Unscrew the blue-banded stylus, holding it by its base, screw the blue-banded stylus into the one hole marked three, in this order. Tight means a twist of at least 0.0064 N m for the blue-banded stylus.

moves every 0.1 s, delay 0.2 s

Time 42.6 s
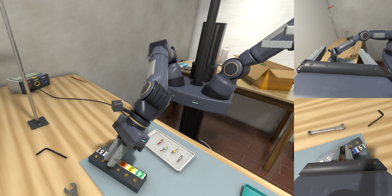C527 R480591326445577467449501586014e520531423 L583503356405507530530532590110e662481412

hold
R499499502500500500500
hold
R500500502500500500497
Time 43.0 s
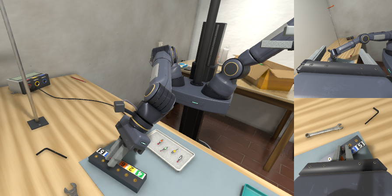C527 R480591326443576469452500588014e521533422 L583503356405507530530532590110e662481412

hold
R500499502500500500497
hold
R500499501500495500500
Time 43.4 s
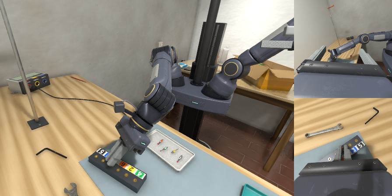C527 R480591326443576469452500588006e521533422 L583503356405507530530532590110e662481412

R500499501500485500506
R500499501500475499500
R500500501500468499500e468467519
R500500501500465500500
